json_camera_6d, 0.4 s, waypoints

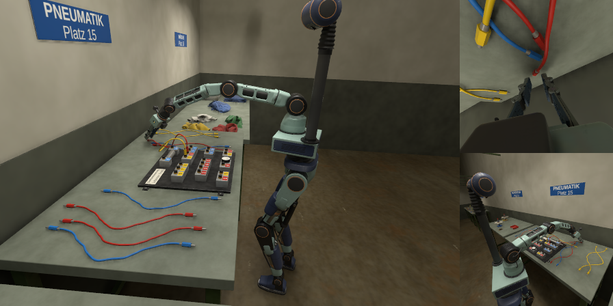R -503 -109 1585, -59 57 58, -49 32 -81, 28. Base. Camera 1445, 4 -92 -38
{"arm": {"position": [-0.503, -0.109, 1.585], "rotation": [0.642, 0.761, -0.091, -0.491, 0.317, -0.811], "gripper": 0.028}, "base": [0.000, 0.000, 0.000]}

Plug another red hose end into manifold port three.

{"arm": {"position": [-0.502, -0.094, 1.589], "rotation": [0.636, 0.766, -0.089, -0.491, 0.313, -0.813], "gripper": 0.028}, "base": [0.000, 0.000, 0.000]}
